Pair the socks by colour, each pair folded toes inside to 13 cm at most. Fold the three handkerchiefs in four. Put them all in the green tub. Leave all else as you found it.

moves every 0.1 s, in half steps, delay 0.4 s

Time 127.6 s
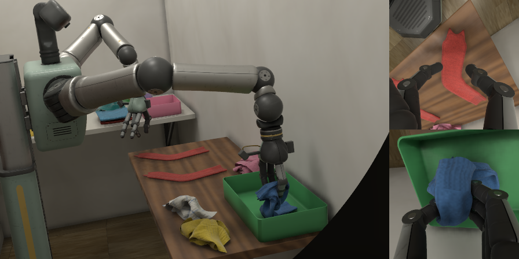C516 R541647590504599489477511597008t500489643i523511646m500514646r477512645e466561599 L432645766500600500548500588036t500528645i523398629m500474647r477397629e396542823

hold
R498494501t500502500r500499500
R497484505501500498500i500499500
R494476509503498497500i500498500m500498500
R493470511503498497500t500503499m500497499r500499500
R493466513502498494500i500498500
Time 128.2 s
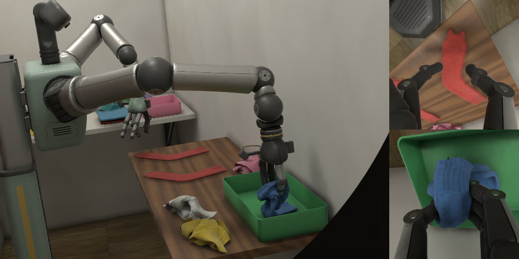C516 R542647590504599489477511597005t500490643i523509645m500513646r477509645e466561599 L432645766500600500548500588036t500528645i523398629m500474647r477397629e396542823

R492460514502498494500r500498500
R492456516503498495500
R492454516503498495500m500497499
R491452518503498495500t500503499
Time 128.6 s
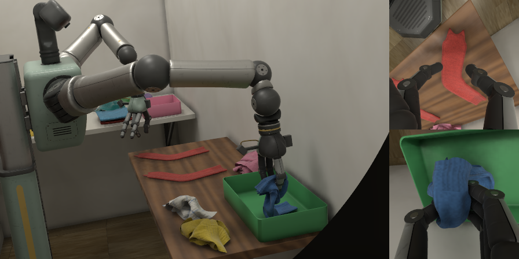C516 R541641592507599491476511597004t500491643i523508645m500513646r477509645e463558596 L432645766500600500548500588036t500528645i523398629m500474647r477397629e396542823

R493448519504498493500
R491448518504498493500
R491450518504498493500i500498499
R491450520504496493500m500496499
